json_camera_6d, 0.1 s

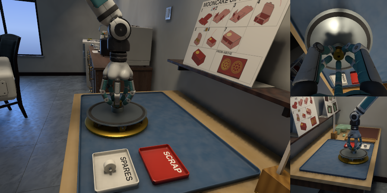R -104 15 658, -7 94 34, 67 30 -68, 39, tips 0 -27 146, 26 -8 146, 16 22 146, -16 22 147, -27 -8 147. Camera 342, 7 -94 -34
{"arm": {"position": [-0.104, 0.015, 0.658], "rotation": [0.743, -0.178, 0.645, 0.665, 0.298, -0.685], "gripper": 0.039, "thumb": [0.000, -0.027, 0.146], "index": [0.026, -0.008, 0.146], "middle": [0.016, 0.022, 0.146], "ring": [-0.016, 0.022, 0.147], "little": [-0.027, -0.008, 0.147]}}

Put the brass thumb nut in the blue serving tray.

{"arm": {"position": [-0.103, 0.015, 0.658], "rotation": [0.960, -0.029, 0.279, 0.272, 0.345, -0.898], "gripper": 0.030, "thumb": [0.000, -0.023, 0.146], "index": [0.022, -0.007, 0.146], "middle": [0.013, 0.018, 0.146], "ring": [-0.014, 0.018, 0.146], "little": [-0.021, -0.007, 0.146]}}
